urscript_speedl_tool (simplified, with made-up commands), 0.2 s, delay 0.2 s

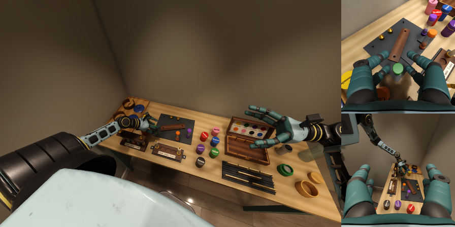R 284 338 218, -97 12 22, 20 -15 97, 112, tips 19 -66 131, 19 66 131, -19 66 131, -19 -66 131. L -96 636 419, 68 64 35, 46 0 -89, 35, tips 19 25 131, 19 -26 131, -19 -25 131, -19 25 131. Base. Camera 748, 0 78 63, 100 0 0

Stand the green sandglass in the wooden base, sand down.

right: speedl(in_tool([0.000, 0.000, 0.000, 0.00, 0.00, 0.00]), a=5)
right: rq_move(0)
right: set_thumb([0.000, 0.000, 0.000])
right: set_index([0.000, 0.000, 0.000])
right: set_middle([0.000, 0.000, 0.000])
right: set_ring([0.000, 0.000, 0.000])
left: speedl(in_tool([0.000, 0.000, 0.000, 0.00, 0.00, 0.00]), a=5)
left: rq_move(188)
left: set_thumb([0.000, -0.018, 0.000])
left: set_index([0.000, 0.025, 0.000])
left: set_middle([0.000, 0.022, 0.000])
left: set_ring([0.000, -0.028, 0.000])
set_base([0.000, 0.000, 0.00])
